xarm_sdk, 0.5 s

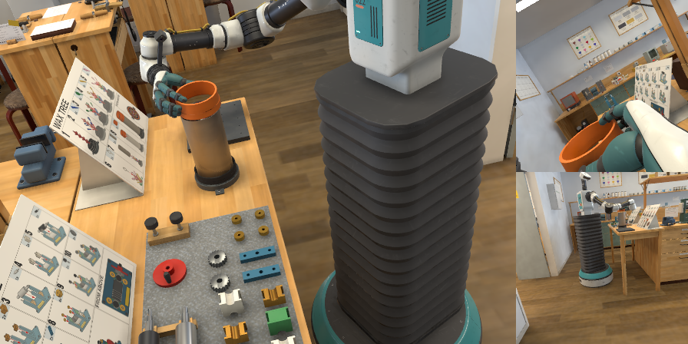R 392 -289 1106, -45 86 -26, 82 51 27, 87, tips 29 -5 125, 21 90 127, 2 104 125, -14 99 122, -27 93 108. Base. Camera 746 743 1657, -34 -72 -60, -83 53 -16
arm.set_servo_cartesian([392.3, -288.9, 1105.5, 134.2, -68.2, 165.5])
arm.set_gripper_position(772)
arm.move_thumb(28.7, -5.3, 125.0)
arm.move_index(21.1, 89.9, 127.0)
arm.move_middle(2.0, 104.0, 124.9)
arm.move_ring(-14.3, 99.0, 121.7)
arm.move_little(-27.4, 92.7, 108.0)
base.move(0.0, 0.0, 0.0)

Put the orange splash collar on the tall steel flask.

arm.set_servo_cartesian([391.0, -300.1, 1098.0, 124.6, -68.1, 174.1])
arm.set_gripper_position(645)
arm.move_thumb(26.9, 10.1, 127.8)
arm.move_index(20.9, 89.5, 127.0)
arm.move_middle(3.1, 91.0, 125.9)
arm.move_ring(-13.7, 96.8, 122.2)
arm.move_little(-27.5, 94.1, 107.1)
base.move(-0.1, 0.0, 0.0)
